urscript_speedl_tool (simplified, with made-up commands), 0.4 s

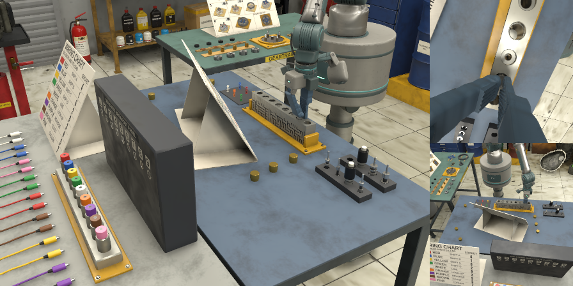R 259 631 1268, 0 100 2, 88 -1 48, 4. Base. Camera 726, -1 50 87, 100 2 0

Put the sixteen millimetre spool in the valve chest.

speedl(in_tool([-0.001, 0.000, 0.006, 0.00, 0.00, 0.00]), a=5)
rq_move(205)
set_base([0.000, 0.000, 0.000])
